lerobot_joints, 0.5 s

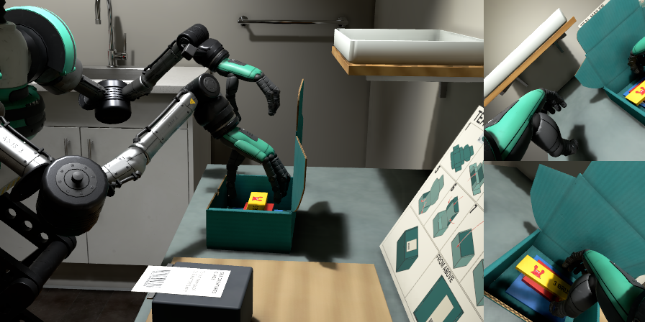R joints 61 17 -55 99 21 -95 56, 558 -5 875, 0 0 -100, 100 -2 0, 71, tips 15 4 124, 21 90 125, 4 89 125, -12 90 122, -27 92 108. L joints 38 52 -11 122 48 -77 22, 549 250 983, 25 -5 -97, -95 20 -25, 66, tips 15 -6 124, 21 -87 125, 4 -87 125, -13 -88 121, -28 -90 109. Torso joints 206. Base. Camera 583 -1133 1245, -4 96 -26, 100 5 1
{"right_j1.pos": 61.4, "right_j2.pos": 16.7, "right_j3.pos": -54.7, "right_j4.pos": 99.5, "right_j5.pos": 21.2, "right_j6.pos": -94.8, "right_j7.pos": 56.3, "right_grip.pos": 74, "right_thumb_x.pos": 15.3, "right_thumb_y.pos": 3.8, "right_thumb_z.pos": 124.1, "right_index_x.pos": 21.1, "right_index_y.pos": 89.6, "right_index_z.pos": 125.0, "right_middle_x.pos": 3.7, "right_middle_y.pos": 89.5, "right_middle_z.pos": 125.0, "right_ring_x.pos": -12.4, "right_ring_y.pos": 89.7, "right_ring_z.pos": 122.0, "right_little_x.pos": -27.1, "right_little_y.pos": 91.5, "right_little_z.pos": 108.2, "left_j1.pos": 37.8, "left_j2.pos": 51.7, "left_j3.pos": -11.4, "left_j4.pos": 121.9, "left_j5.pos": 47.5, "left_j6.pos": -77.1, "left_j7.pos": 22.4, "left_grip.pos": 69, "left_thumb_x.pos": 14.8, "left_thumb_y.pos": -6.1, "left_thumb_z.pos": 123.9, "left_index_x.pos": 21.2, "left_index_y.pos": -87.0, "left_index_z.pos": 125.0, "left_middle_x.pos": 4.0, "left_middle_y.pos": -87.4, "left_middle_z.pos": 125.0, "left_ring_x.pos": -12.7, "left_ring_y.pos": -87.8, "left_ring_z.pos": 121.5, "left_little_x.pos": -27.8, "left_little_y.pos": -89.7, "left_little_z.pos": 108.8, "t1.pos": 205.6, "forward.pos": 0.0, "left.pos": 0.0, "turn_left.pos": 0.0}

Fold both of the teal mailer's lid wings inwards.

{"right_j1.pos": 60.1, "right_j2.pos": 33.7, "right_j3.pos": -43.0, "right_j4.pos": 112.6, "right_j5.pos": 43.3, "right_j6.pos": -86.6, "right_j7.pos": 30.6, "right_grip.pos": 74, "right_thumb_x.pos": 15.4, "right_thumb_y.pos": 3.9, "right_thumb_z.pos": 124.1, "right_index_x.pos": 21.2, "right_index_y.pos": 90.4, "right_index_z.pos": 125.0, "right_middle_x.pos": 3.8, "right_middle_y.pos": 89.4, "right_middle_z.pos": 125.0, "right_ring_x.pos": -12.3, "right_ring_y.pos": 89.9, "right_ring_z.pos": 122.0, "right_little_x.pos": -27.1, "right_little_y.pos": 91.6, "right_little_z.pos": 108.2, "left_j1.pos": 37.6, "left_j2.pos": 51.7, "left_j3.pos": -11.4, "left_j4.pos": 121.7, "left_j5.pos": 47.5, "left_j6.pos": -76.9, "left_j7.pos": 22.3, "left_grip.pos": 69, "left_thumb_x.pos": 14.8, "left_thumb_y.pos": -6.2, "left_thumb_z.pos": 123.9, "left_index_x.pos": 21.2, "left_index_y.pos": -87.2, "left_index_z.pos": 125.0, "left_middle_x.pos": 4.1, "left_middle_y.pos": -87.6, "left_middle_z.pos": 125.0, "left_ring_x.pos": -12.7, "left_ring_y.pos": -88.3, "left_ring_z.pos": 121.4, "left_little_x.pos": -27.8, "left_little_y.pos": -89.7, "left_little_z.pos": 108.9, "t1.pos": 206.3, "forward.pos": 0.0, "left.pos": 0.0, "turn_left.pos": 0.0}
